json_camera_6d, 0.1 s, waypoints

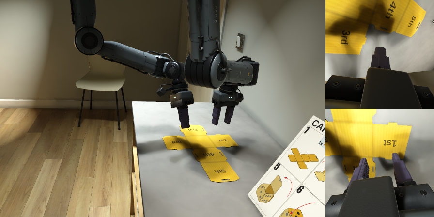R 233 49 1102, -11 92 37, 90 -6 43, 50. L 85 62 1038, 15 99 -8, 40 -13 -91, 0. Base. Camera 551, 7 -92 -39
{"right": {"position": [0.233, 0.049, 1.102], "rotation": [-0.424, -0.380, 0.822, 0.899, -0.064, 0.433], "gripper": 0.050}, "left": {"position": [0.085, 0.062, 1.038], "rotation": [0.905, -0.106, 0.412, 0.398, -0.131, -0.908], "gripper": 0.000}, "base": [0.000, 0.000, 0.000]}

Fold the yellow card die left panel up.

{"right": {"position": [0.233, 0.049, 1.102], "rotation": [-0.422, -0.379, 0.824, 0.900, -0.063, 0.432], "gripper": 0.050}, "left": {"position": [0.084, 0.062, 1.037], "rotation": [0.905, -0.109, 0.412, 0.398, -0.131, -0.908], "gripper": 0.000}, "base": [0.061, 0.021, -0.159]}
